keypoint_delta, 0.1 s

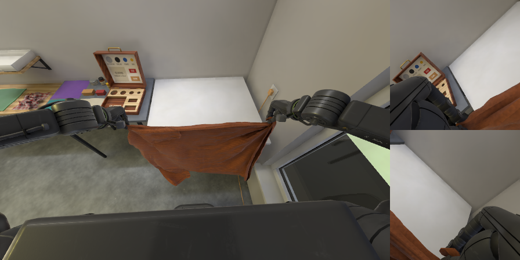R 295 404 323, 0 100 5, -5 -5 100, 0, tips 14 28 105, 17 41 105, 3 40 106, -10 38 102, -24 75 92. L -265 405 294, 0 100 4, 6 4 -100, 0, tips 12 -30 105, 17 -42 105, 3 -36 104, -11 -38 102, -23 -40 92. Base. Head -3 56. Camera 1595, 0 83 55, 100 0 0

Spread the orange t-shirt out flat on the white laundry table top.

R500498496501501500501500500t501522491i499489495m501494497r500501500l500500500 L500498496501499501501499501t502480492i499511495m501502499r500500500l500500500 B500500500
